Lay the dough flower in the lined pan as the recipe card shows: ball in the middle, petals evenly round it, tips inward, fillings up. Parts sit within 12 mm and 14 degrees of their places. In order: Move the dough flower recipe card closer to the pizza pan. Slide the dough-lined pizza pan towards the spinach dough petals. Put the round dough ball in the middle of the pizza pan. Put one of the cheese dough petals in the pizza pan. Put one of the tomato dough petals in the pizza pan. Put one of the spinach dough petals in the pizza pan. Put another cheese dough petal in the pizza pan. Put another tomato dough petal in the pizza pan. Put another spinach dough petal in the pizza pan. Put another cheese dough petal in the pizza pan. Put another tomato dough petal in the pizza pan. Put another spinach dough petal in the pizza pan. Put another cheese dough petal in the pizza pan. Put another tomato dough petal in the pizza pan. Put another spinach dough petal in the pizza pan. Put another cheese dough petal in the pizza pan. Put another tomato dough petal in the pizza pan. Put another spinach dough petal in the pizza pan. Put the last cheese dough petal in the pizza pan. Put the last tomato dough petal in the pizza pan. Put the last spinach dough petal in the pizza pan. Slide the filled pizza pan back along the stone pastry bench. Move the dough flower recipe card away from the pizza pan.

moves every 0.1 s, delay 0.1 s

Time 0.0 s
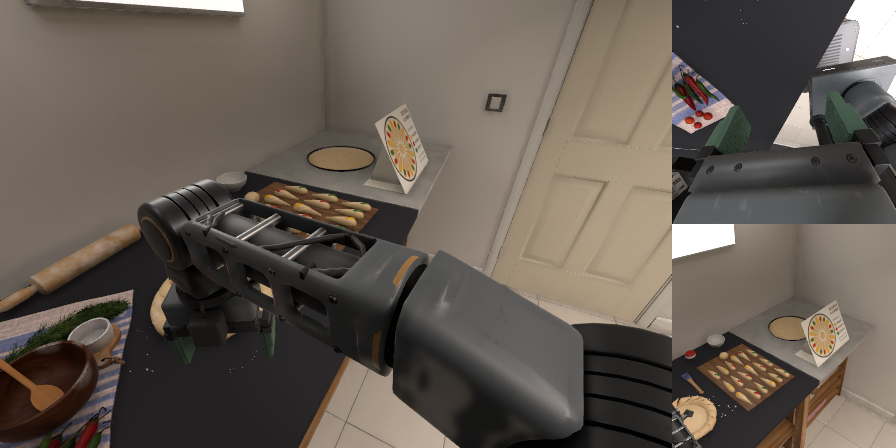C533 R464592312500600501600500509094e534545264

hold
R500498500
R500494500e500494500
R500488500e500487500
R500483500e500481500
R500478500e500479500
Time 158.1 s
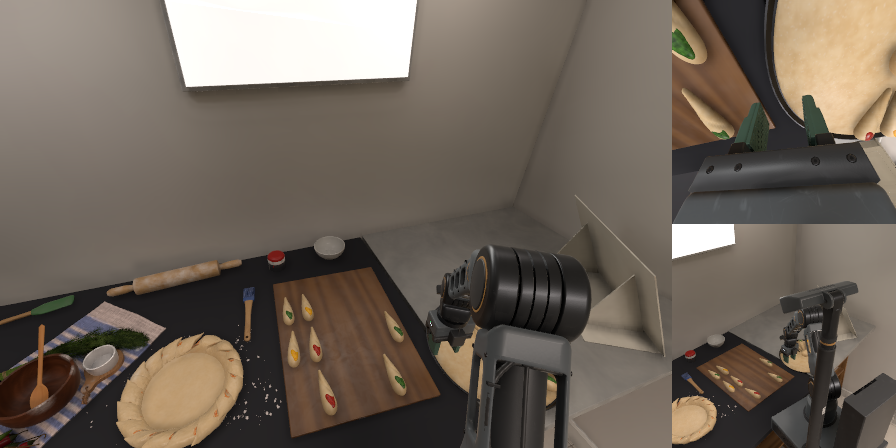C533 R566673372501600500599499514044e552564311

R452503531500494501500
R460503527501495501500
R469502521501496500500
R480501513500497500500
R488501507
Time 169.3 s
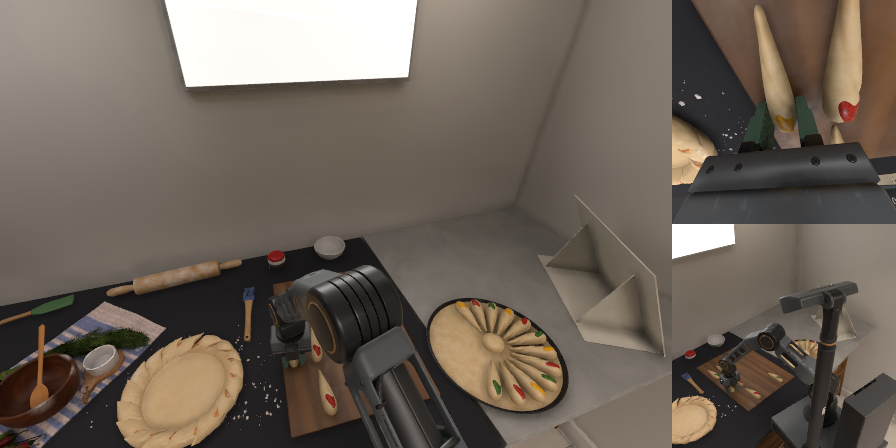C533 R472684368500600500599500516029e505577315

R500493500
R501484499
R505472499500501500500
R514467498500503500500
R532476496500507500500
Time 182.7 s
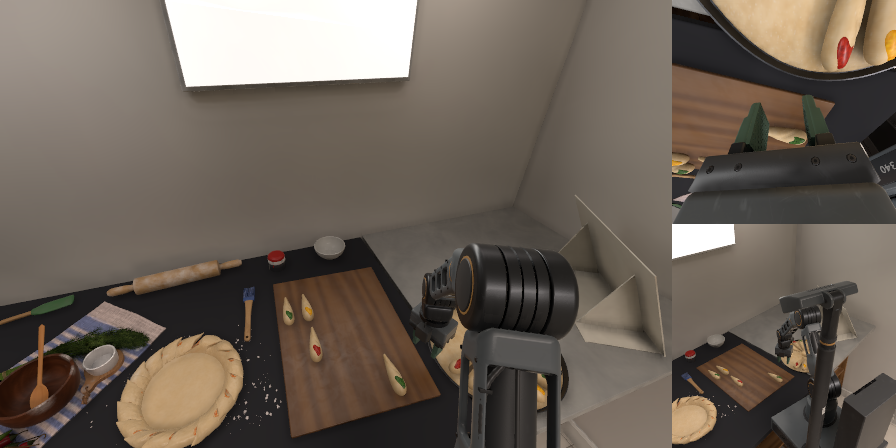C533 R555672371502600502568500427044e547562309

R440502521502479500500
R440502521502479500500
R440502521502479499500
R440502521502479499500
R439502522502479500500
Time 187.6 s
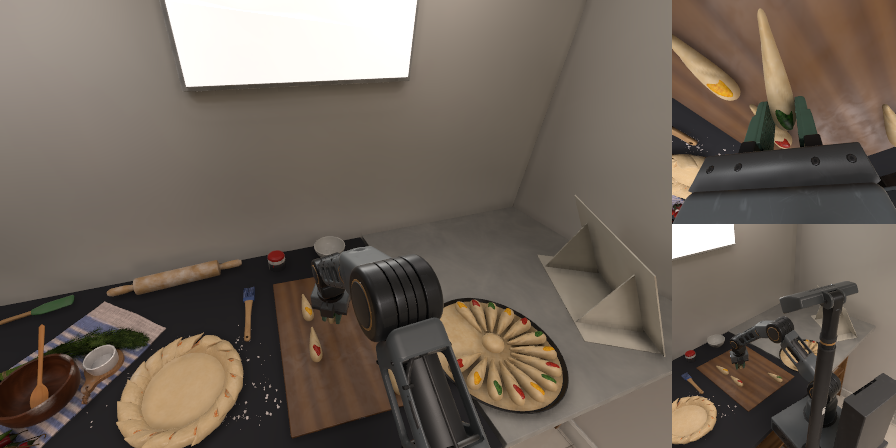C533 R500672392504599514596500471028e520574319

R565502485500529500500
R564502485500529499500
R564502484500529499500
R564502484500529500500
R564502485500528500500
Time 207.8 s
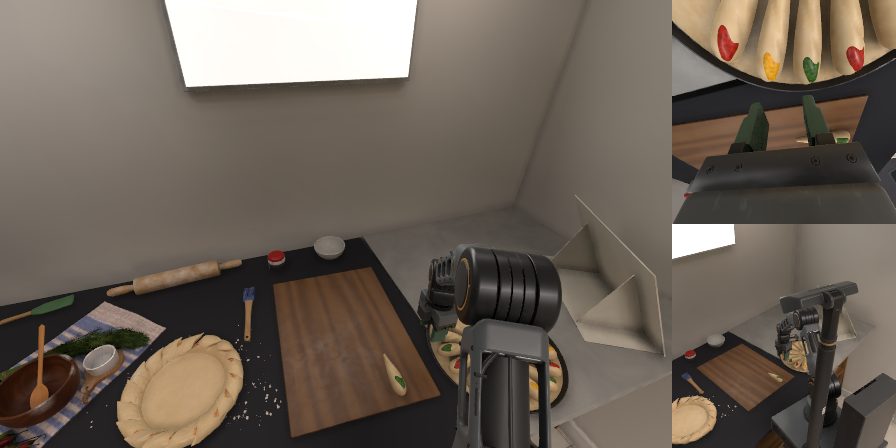C533 R563672380500600500531500405044e551569316

R477502474500463500500
R477501474499463500500
R478501474499463501500
R478501475500463501500
R478502475500463500500
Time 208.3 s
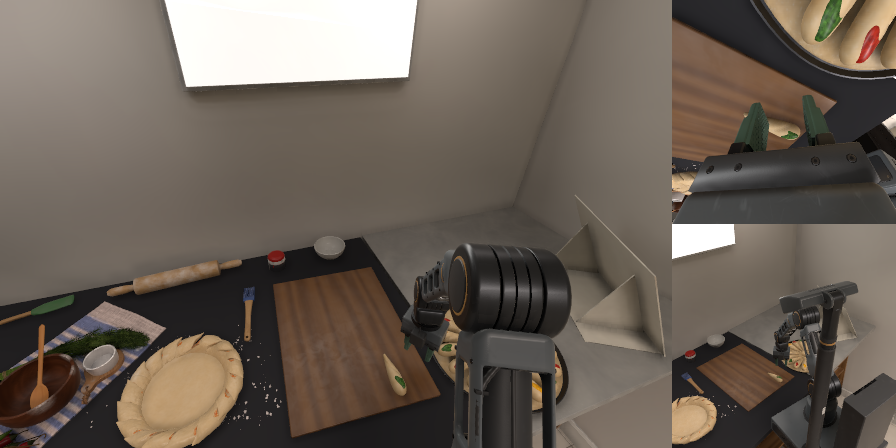C533 R551673366500600500584500446044e545562309

R478502474500463500500
R479501475499464501500
R480501477499467501500
R483501481500472500500
R487501485500478500500
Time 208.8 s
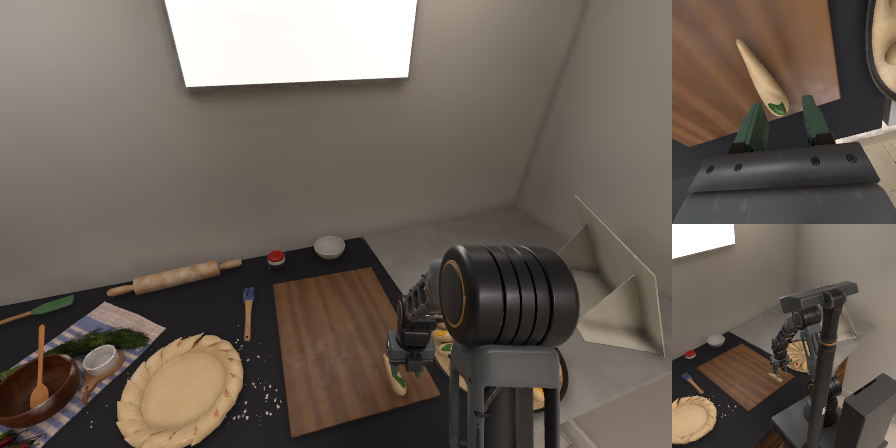C533 R540674354500600500600500507044e540557303

R492500490500486500500
R496500495500492501500
R498500498
hold
R500500500
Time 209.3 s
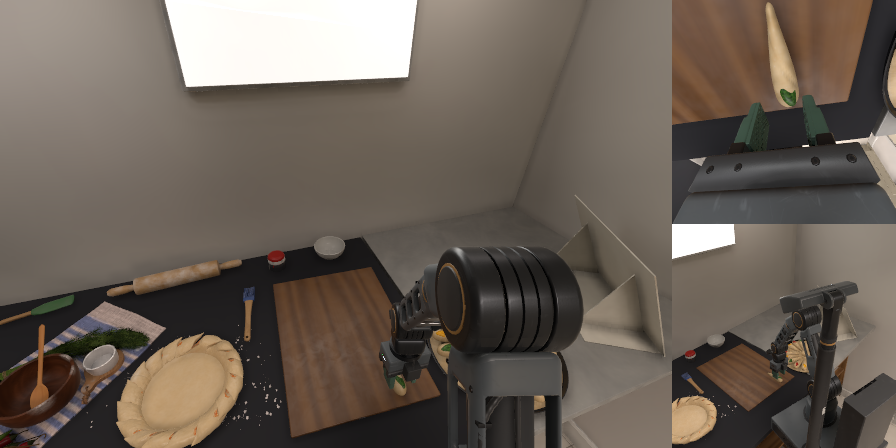C533 R537674350499600500597501526044e538555300

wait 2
R502506500500500499500
R503512501500499499500
R503519501
R502522501
R501519500
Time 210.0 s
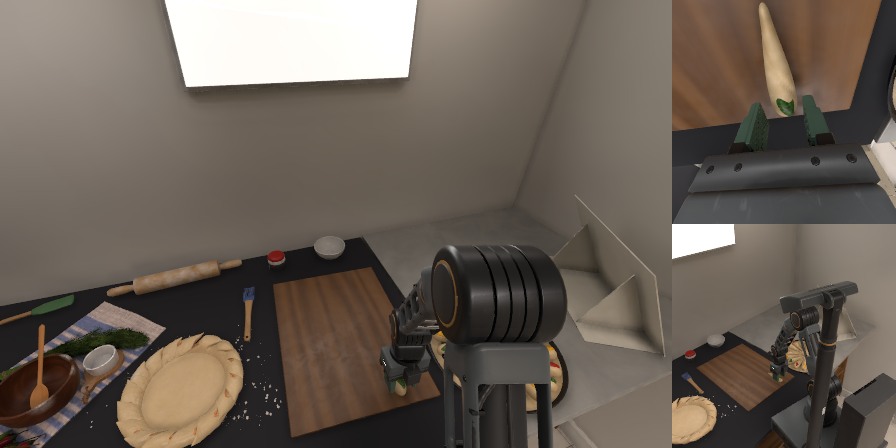C533 R538680350500600500596500526044e538558304

R500512500
R500505500
hold
R500500500
R500500500500500500482
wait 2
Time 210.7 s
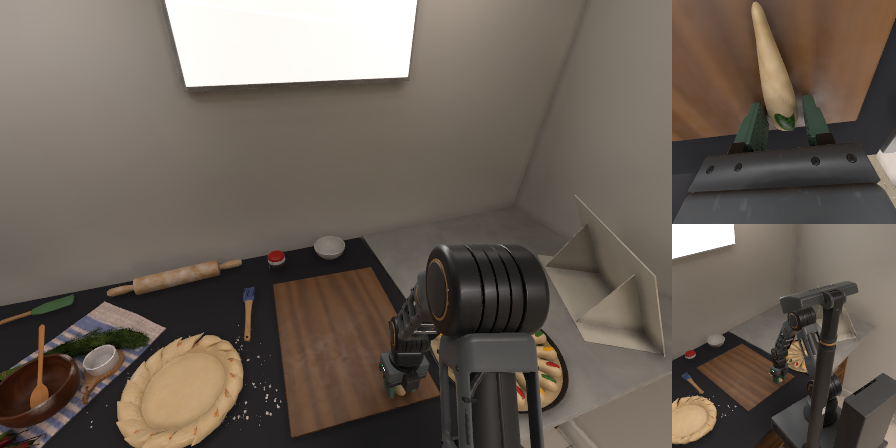C533 R538684350500600500596500526044e539561308

hold
hold
hold
hold
hold
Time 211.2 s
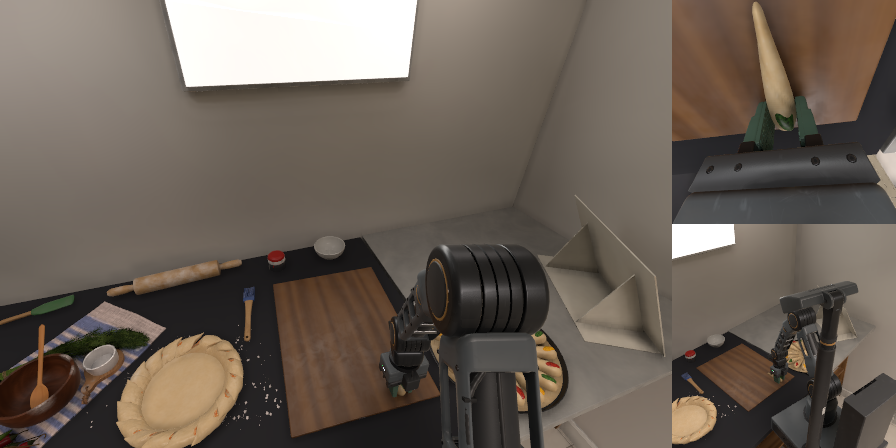C533 R538684350500600500596500526028e539561308

R500493500
R501484500
R503472502500504500500
R506466507500510500500
R512475516500521500500
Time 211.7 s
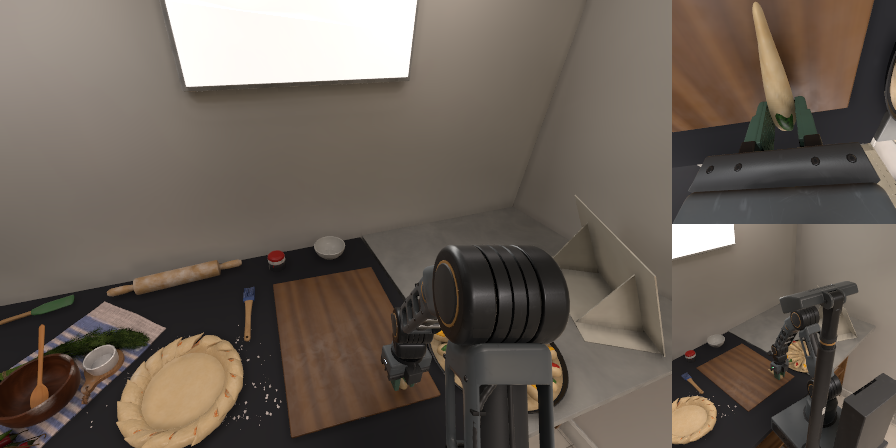C533 R539676351500600500597500523028e539557303

R519490523500531500500
R523500527500537500500
R523502527500538500500
R523502527500538499500
R523502528500538499500
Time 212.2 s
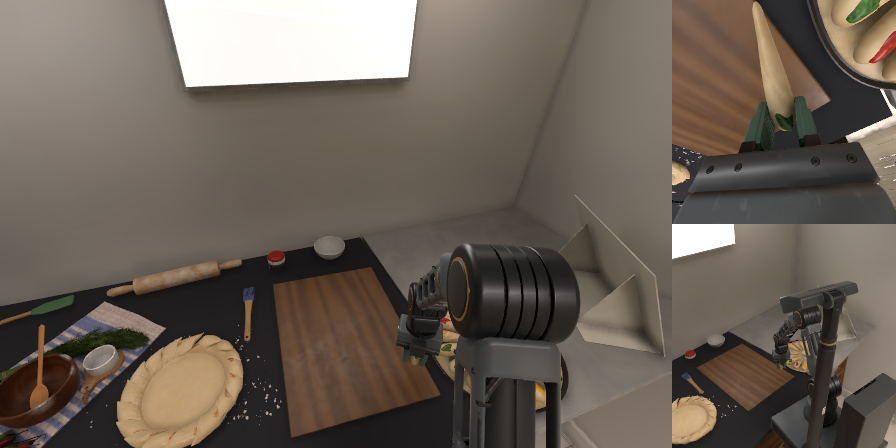C533 R549672363500600500593500464028e543559305

R523502527500538500500
R523501527500538500500
R523501527500538499500
R523502527500538499500
R523502527501538499500
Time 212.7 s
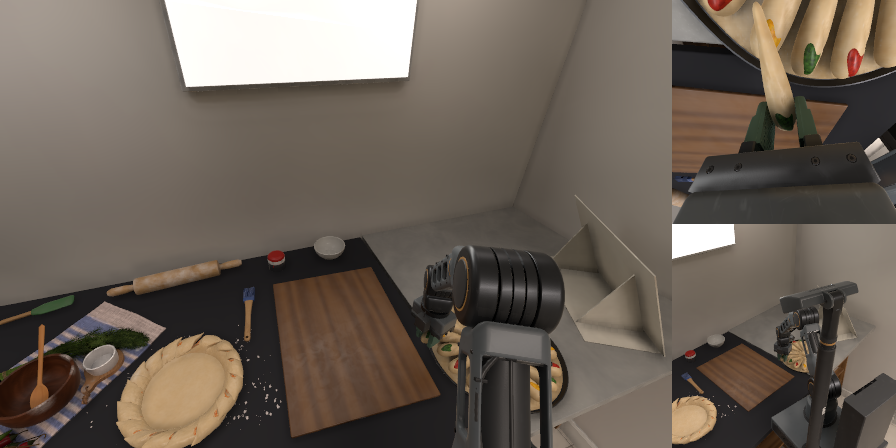C533 R561673378500600499549499413028e549566314

R523501527501538500500
R523501527500538500500
R523502527500538499500
R523502527500537499500
R523502527501537499500
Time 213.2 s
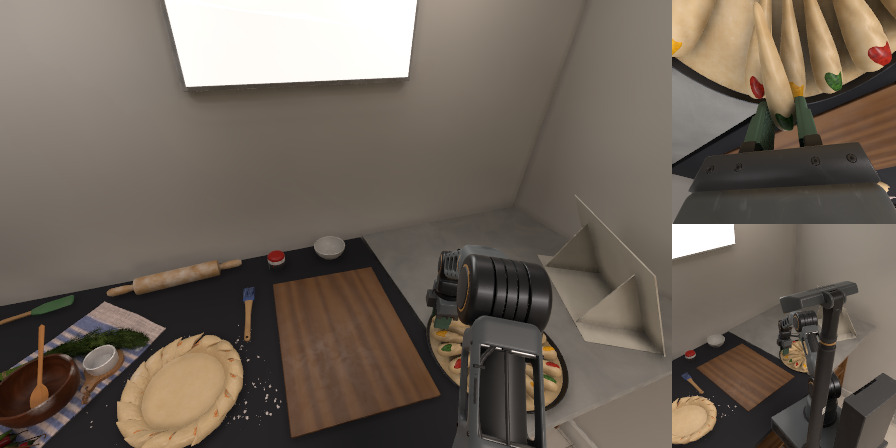C533 R573674392500600499481499402028e555577322

R522502526501537499500
R521502525500535499500
R518501521500529500500
R514501516500523500500
R509500510501515500500
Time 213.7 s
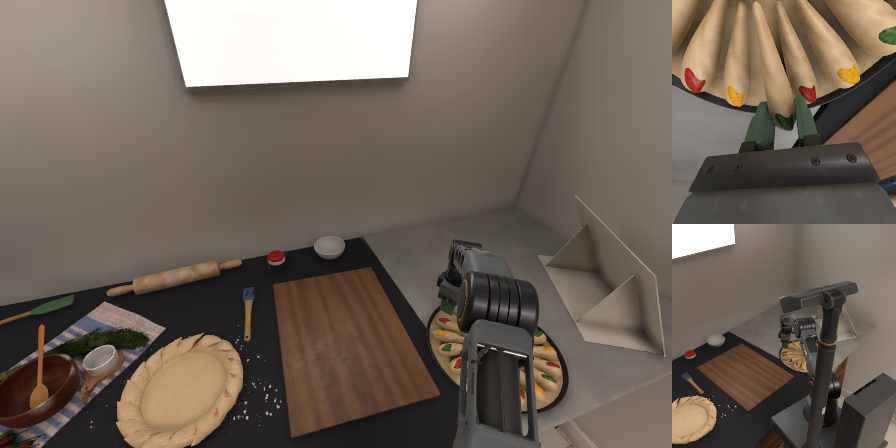C533 R584674404500600499429499430028e560591329

R505500506501508500500
R502500503500504499500
hold
R500500500500500500500
R500499500
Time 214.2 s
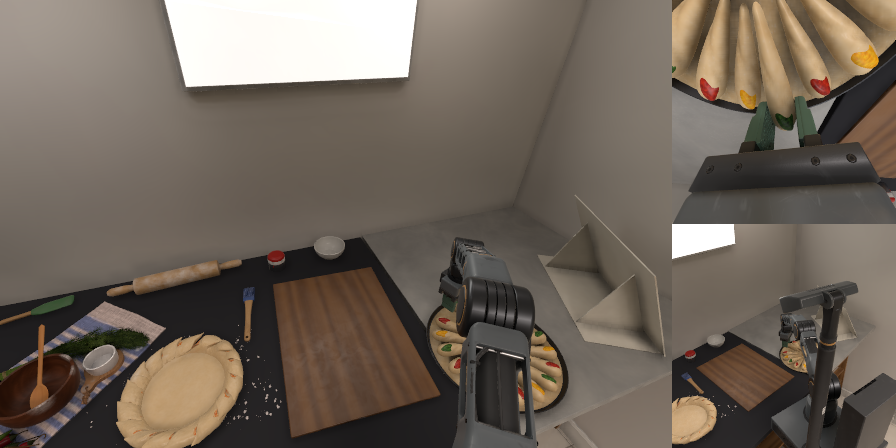C533 R586675407500600500421500439028e562596331

hold
hold
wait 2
R500505500
R500512500
R501519499
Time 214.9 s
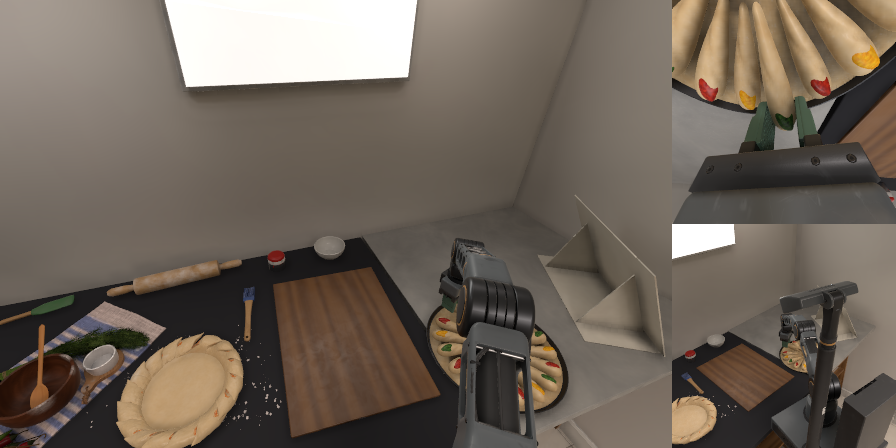C533 R586676407500600500421500439028e562596331

R501521500
R500518500
R500511500501500500506
R500505500
hold
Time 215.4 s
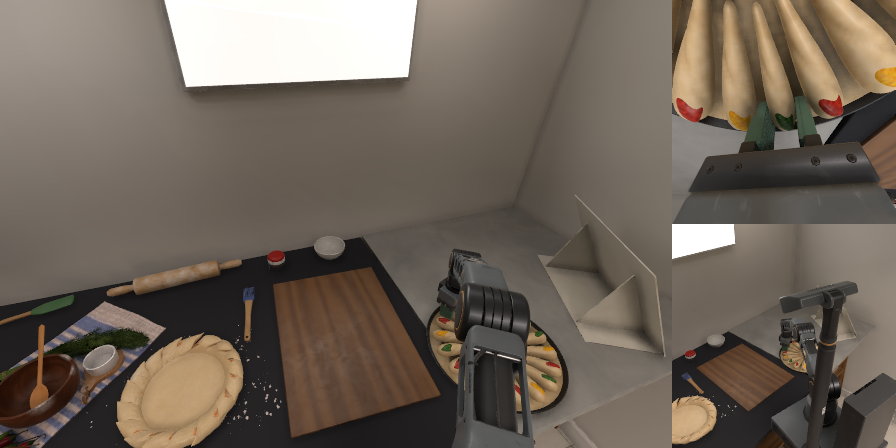C533 R586684406500600500421500439028e562600332

R500500500
hold
hold
R500492500
R499484500
R495471496500497500500
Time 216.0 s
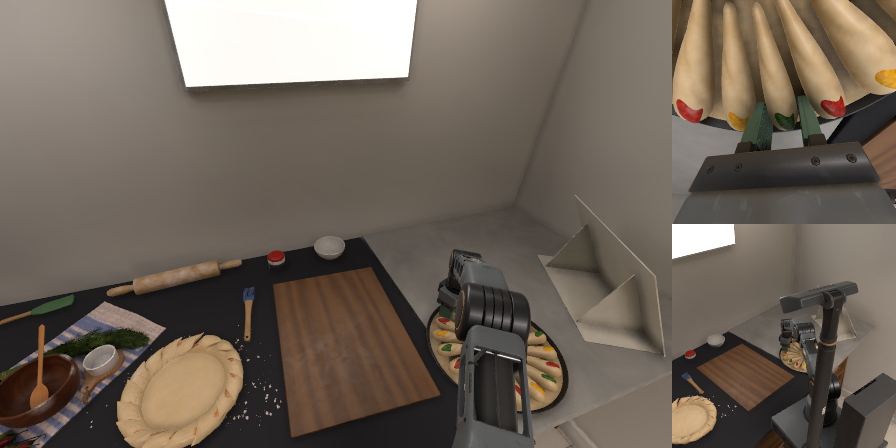C533 R586683406500600501421500439034e562600332

R489465490499494500540
R475469478500487500540
R462481466500481500540
R454488459500477500540
R453490458499476500540
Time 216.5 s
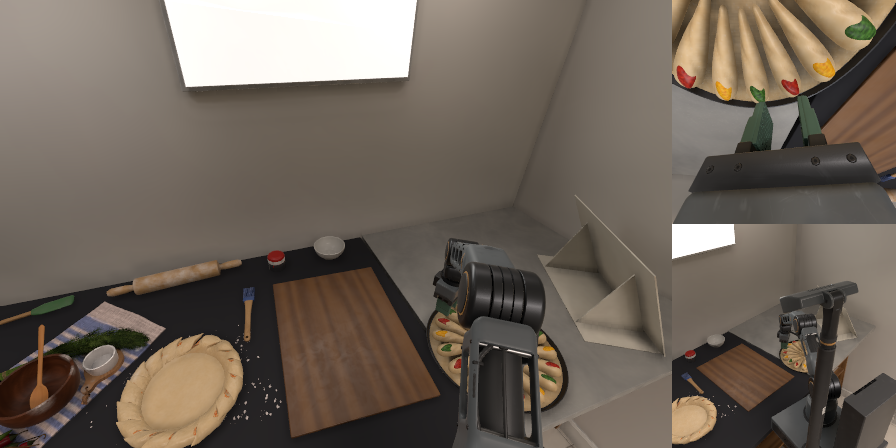C533 R576669398500600501433501426034e557581324

R453490458499476500537
R453490458499476501500
R453490458499476501500
R454491458499476500500
R454491459499476500500
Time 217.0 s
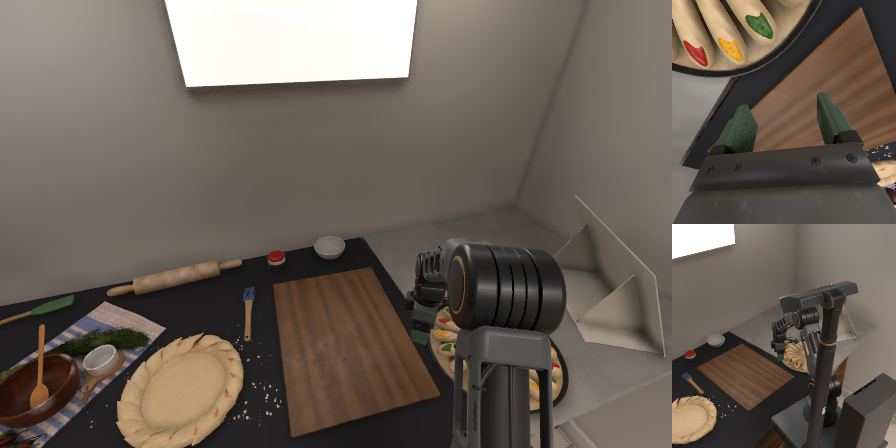C533 R552664376500600500470500404079e545562309

R453490458499476501500
R453490459499476501500
R454490459499476500500
R454491459500476500500
R454491459500476501500
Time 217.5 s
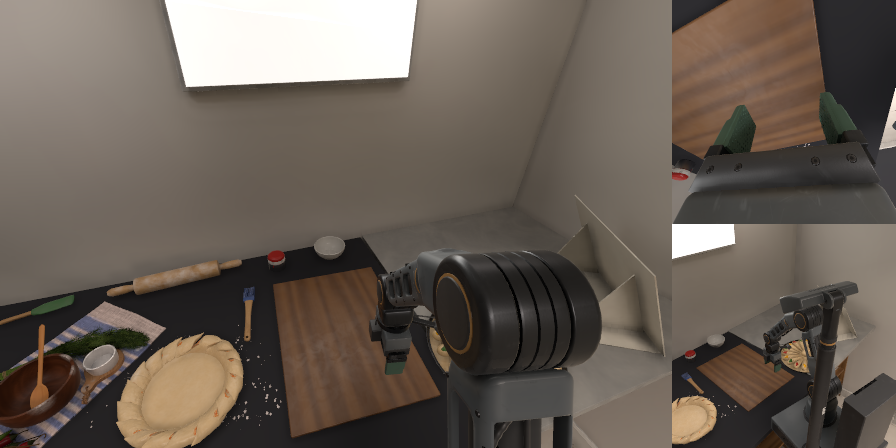C533 R530659356500600500509500400080e535552292

R453490459499476501500
R453490459499476501500
R453490459499476500500
R454490459499476500500
R453490460499476501500
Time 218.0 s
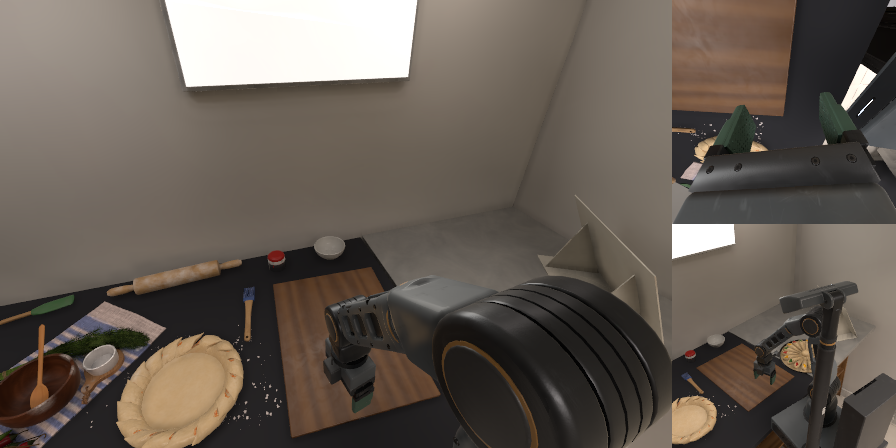C533 R503654332501600500554500416080e531547276

R455491461499477501500
R460492466499480501500
R467493472499484501500
R476495480499488500500
R484497487499492500500
